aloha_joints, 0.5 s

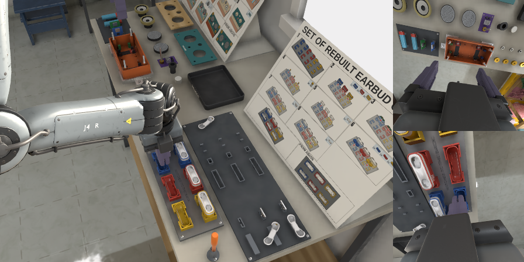R joints -24 23 -19 100 -30 -66 145, 214 -225 798, 0 0 -100, -100 0 0, 2. L joints -33 -1 2 126 11 -93 -13, 240 270 945, 0 0 -100, 0 -100 0, 94. Torso joints 626. Base. Camera 87 -785 1552, 24 61 -75, 93 -36 0
[-0.582, -0.011, 0.033, 2.201, 0.189, -1.619, -0.222, 1.00, -0.425, 0.409, -0.323, 1.738, -0.529, -1.144, 2.533, 0.02, 0.626, 0.000, 0.000, 0.000]

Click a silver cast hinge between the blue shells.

[-0.583, -0.011, 0.034, 2.202, 0.189, -1.619, -0.223, 1.00, -0.417, 0.412, -0.341, 1.717, -0.508, -1.130, 2.525, 0.00, 0.626, 0.000, 0.000, 0.000]
